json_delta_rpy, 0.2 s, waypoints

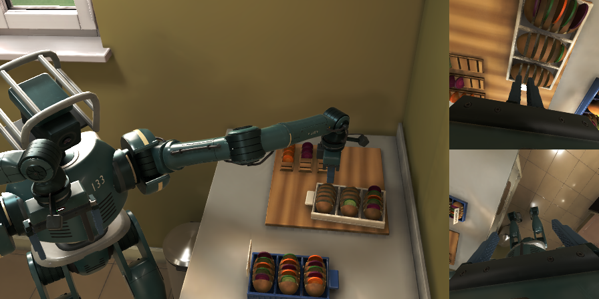R 348 -57 377, 0 0 -100, 0 -100 0, 110. L 262 702 106, -1 1 -100, 72 -69 -2, 12. Base. Camera 1137 -95 1136, -70 36 -62, 50 86 -7

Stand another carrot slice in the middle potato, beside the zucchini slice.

{"right": {"position": {"x": 0.0, "y": 0.1, "z": 0.0}}, "left": {"position": {"x": -52.9, "y": -1.5, "z": -3.2}, "rotation": {"roll": 0.0, "pitch": 0.1, "yaw": 0.9}}, "base": {"forward": -0.2, "left": -0.1, "turn_left": 0.0}}
